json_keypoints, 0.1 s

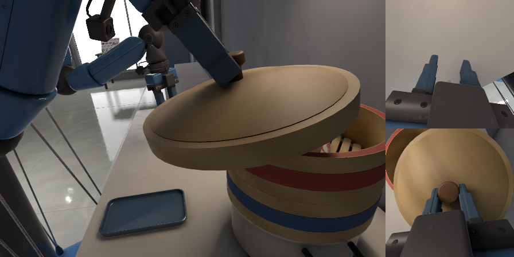R 547 -250 341, 59 -7 -80, -10 -99 1, 33. L 418 201 143, 11 -1 -99, -70 -71 -7, 41. Base. Camera 512 -518 390, -3 91 -42, 100 -1 -9
{"right": {"points": [476.1, -241.7, 437.5, 550.0, -223.5, 341.1, 544.5, -276.0, 341.4]}, "left": {"points": [404.7, 202.0, 261.9, 396.3, 179.4, 140.4, 439.3, 222.6, 144.8]}, "base": [0.0, 0.0, 0.000]}

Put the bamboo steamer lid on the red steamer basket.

{"right": {"points": [531.6, -223.8, 439.3, 594.4, -215.2, 336.9, 594.1, -235.2, 337.0]}, "left": {"points": [404.9, 202.2, 261.8, 396.4, 179.5, 140.3, 439.5, 222.7, 144.6]}}
